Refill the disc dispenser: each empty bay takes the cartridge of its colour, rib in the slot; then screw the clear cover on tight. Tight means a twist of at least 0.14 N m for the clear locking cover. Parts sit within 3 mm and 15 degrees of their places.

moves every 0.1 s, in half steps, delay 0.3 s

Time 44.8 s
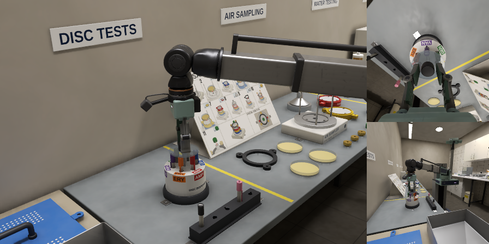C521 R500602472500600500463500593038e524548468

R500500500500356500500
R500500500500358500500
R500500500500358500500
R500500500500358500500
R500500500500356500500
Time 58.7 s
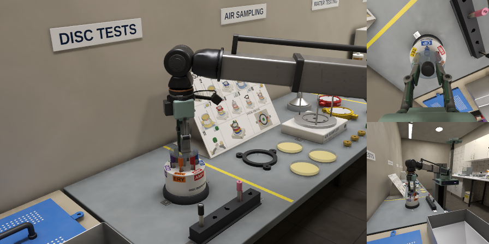C521 R500602472500600500540500408038e524548468

R500500500500356500500
R500500500500382500462
R500500500500428500500
hold
hold
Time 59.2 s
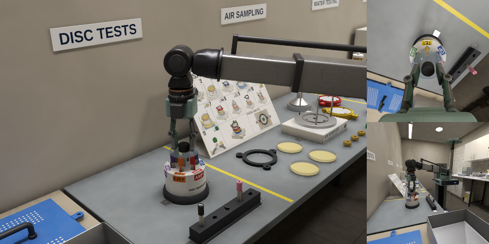C521 R500602472500600500599500488038e524548468

hold
hold
R500500500500524500500
R500500500500568500500
R500500500500608500500
R500500500500630500500
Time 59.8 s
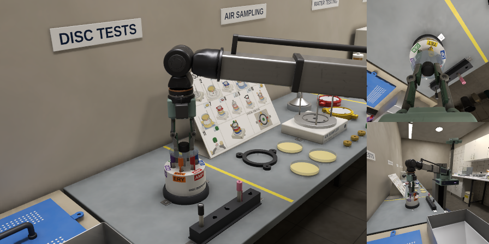C521 R500602472500600500600500501028e524548468

R500500500500636500500
R500500500500638500500
R500500500500640500500
R500500500500640500500
R500500500500638500500
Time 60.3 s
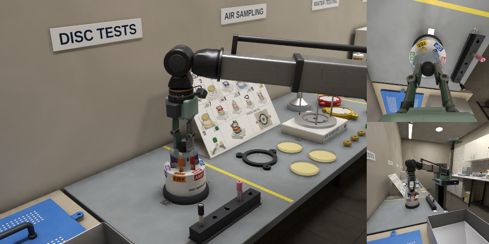C521 R500602472500600500569500428028e524548468

R500500500500638500500
R500500500500638500500
R500500500500638500500
R500500500500638500500
R500502500500638500500
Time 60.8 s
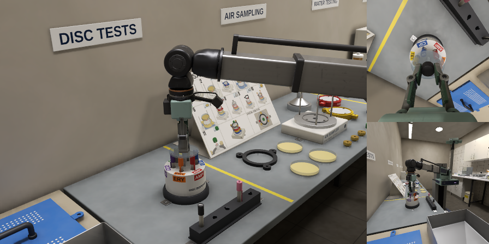C521 R500602472500600500474500404028e525548468

R500502500500638500500
R500502500500638500500
R500502500500638500500
R500502500500640500500
R500502500500640500500
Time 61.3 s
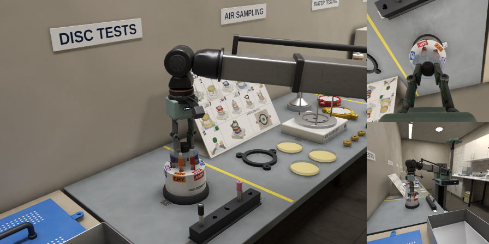C521 R500602472500600500404500472028e525548468

R500502500500638500500
R500502500500632500500
R500502500500622500500
R500500500500606500500
R500500500500586500500
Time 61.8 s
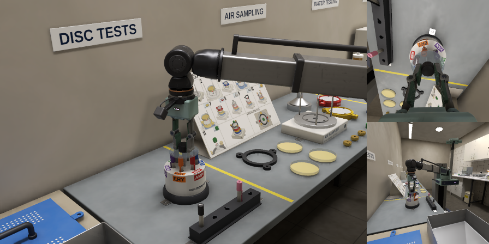C521 R500602472500600500426500567029e524548467

R500500500500566500500
R500500500500548500500
R500500500500532500500
hold
hold
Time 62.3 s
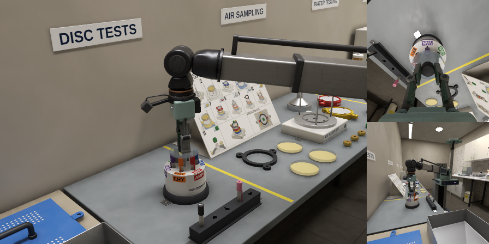C521 R500602472500600500487500599029e524548467

hold
hold
R500500500500502500511
hold
hold
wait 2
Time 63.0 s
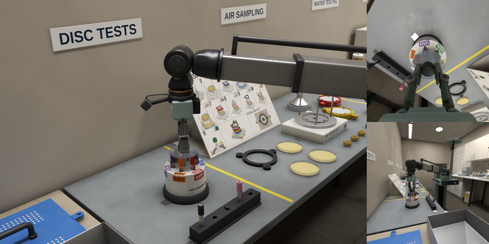C521 R500602472500600500494500600029e524548468

hold
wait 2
R500476500500500500508
R500448500500500500522
R500416500
R500400500500500500523
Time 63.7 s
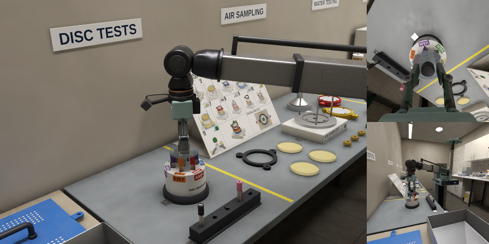C521 R500602472500600500494500600040e524548468

R500402500
R500418500
R500450500
hold
hold
